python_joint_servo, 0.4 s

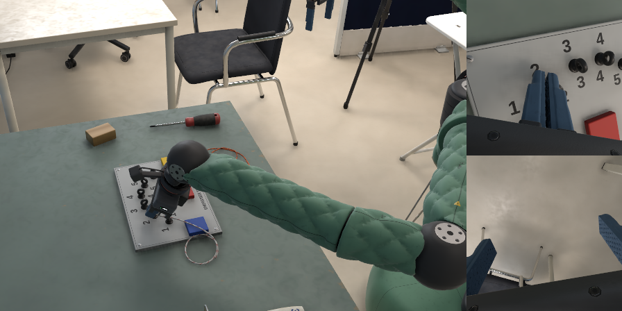R joints 105 30 -85 111 107 -97 83, 641 12 991, 0 0 -100, 0 100 0, 110. L joints 87 106 -84 100 -90 63 26, 553 884 845, 48 7 -87, 49 -85 20, 2. Torso joints 452. Camera -138 1547 1724, 46 -65 -60, -80 -60 4
right.servo_j([1.831, 0.519, -1.475, 1.942, 1.861, -1.692, 1.452])
right.gripper.move(0.110)
left.servo_j([1.514, 1.855, -1.472, 1.741, -1.566, 1.095, 0.462])
left.gripper.move(0.002)
torso.move(0.452)

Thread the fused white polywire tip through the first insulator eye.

right.servo_j([1.832, 0.520, -1.475, 1.943, 1.861, -1.692, 1.453])
left.servo_j([1.512, 1.839, -1.465, 1.717, -1.560, 1.102, 0.453])
left.gripper.move(0.022)
